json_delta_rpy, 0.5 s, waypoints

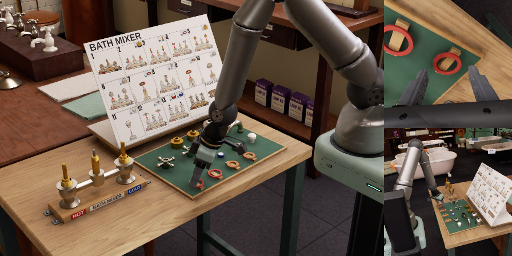R 387 -293 863, 22 -26 -94, 76 64 0, 58. Base. Camera 1186 677 1680, -56 -69 -47, -77 64 -1

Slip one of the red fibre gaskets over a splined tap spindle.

{"arm": {"position": {"x": 0.0, "y": -0.1, "z": -11.5}}, "base": {"forward": -0.2, "left": 0.0, "turn_left": 0.0}}
